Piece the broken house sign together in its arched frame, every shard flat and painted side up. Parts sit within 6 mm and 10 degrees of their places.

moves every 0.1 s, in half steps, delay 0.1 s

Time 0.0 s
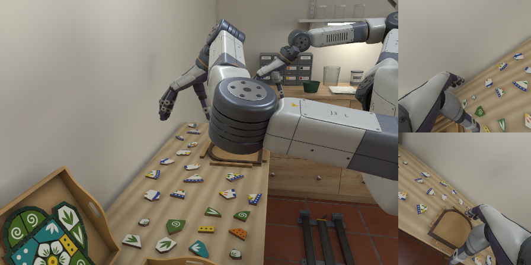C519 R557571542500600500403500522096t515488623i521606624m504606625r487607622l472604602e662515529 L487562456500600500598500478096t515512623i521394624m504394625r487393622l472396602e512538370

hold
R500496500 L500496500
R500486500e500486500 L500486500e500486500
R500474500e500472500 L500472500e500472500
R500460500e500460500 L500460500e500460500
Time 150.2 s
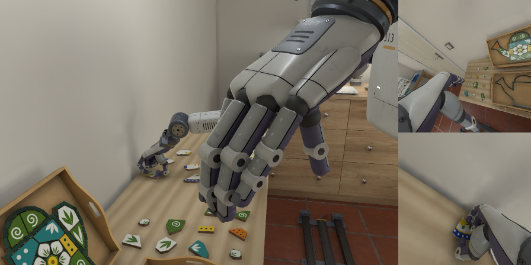C519 R452635514501600500405501530025t516520607i516575608m506544565r491541559l479540553e556573499 L511535312500600500591500542096t515512623i521394624m504394625r487393622l472396602e585512262

R519474509500514500500
R540480518500530500500t501510497m500500498r500501498
R574488533500556500500
R599492544500578500500
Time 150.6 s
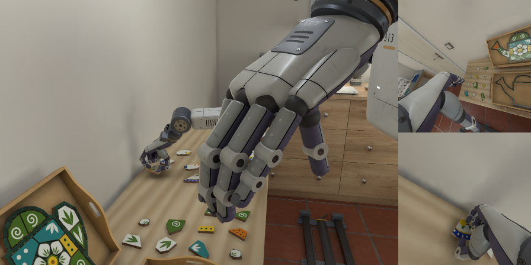C519 R456631516501600500408500539025t516520607i517575608m506545564r490542557l478542552e560574502 L511535312500600500591500542096t515512623i521394624m504394625r487393622l472396602e585512262

R614496551500590500500
R616498554500594500500
R618500553499594498500
R618502553499592498500
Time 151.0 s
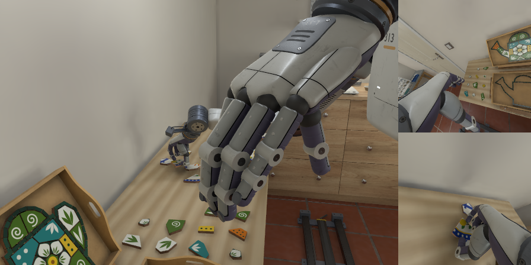C519 R478629526500600499446500584025t517520607i517575608m506545562r490543556l478542551e575582503 L511535312500600500591500542096t515512623i521394624m504394625r487393622l472396602e585512262

R618502553500592497500
R618502553500594497500e523514488
R616504551500594497500e517510490
R611506550499590498500e513510491
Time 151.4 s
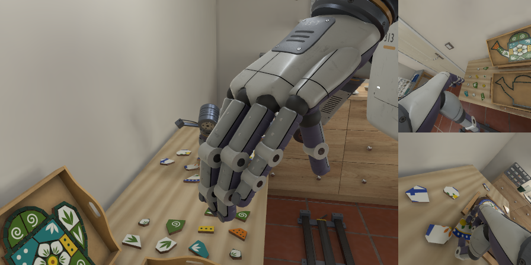C519 R502629537499600499509501600025t517520607i517575608m506545562r490543556l478542551e583586500 L511535312500600500591500542096t515512623i521394624m504394625r487393622l472396602e585512262

R587508538499570498500
R559510524499546496500
R531508512499524496500
hold
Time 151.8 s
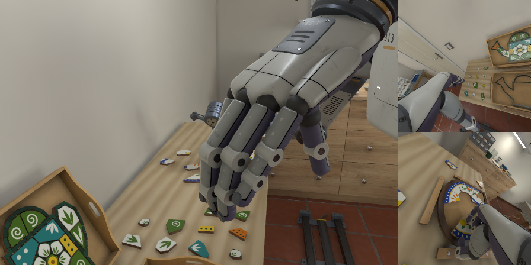C519 R520630545499600500556501583025t517520607i517575608m506545562r490543556l478542551e585588498 L511535312500600500591500542096t515512623i521394624m504394625r487393622l472396602e585512262

R500500500500502500500
hold
hold
R502502499500498500500
R502506499500496500500
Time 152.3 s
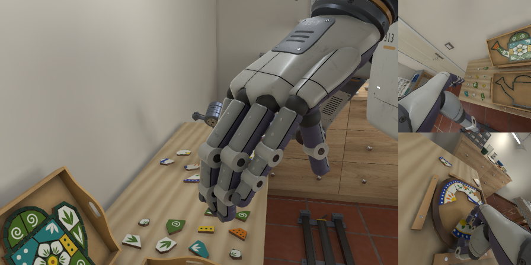C519 R521631546500600500560500580025t517520607i517575608m506545562r490543556l478542551e585588498 L511535312500600500591500542096t515512623i521394624m504394625r487393622l472396602e585512262

R502510499
R502510499
R502510499
R499508498
